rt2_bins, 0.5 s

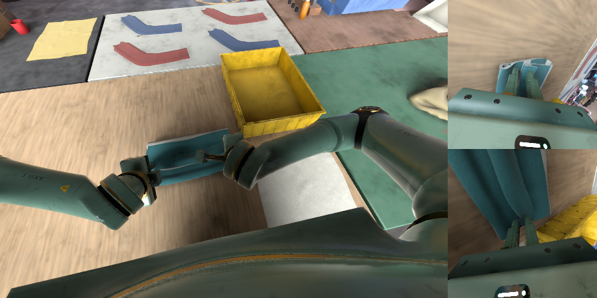R 400 -81 831, 59 0 -81, 81 0 59, 13. L 382 152 831, 59 0 -80, 80 -1 59, 18. Base. Camera 158 -13 1289, 48 -10 -87, -20 -98 0

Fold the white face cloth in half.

0 131 128 133 127 180 127 199 130 129 133 129 179 128 200 128 128 128
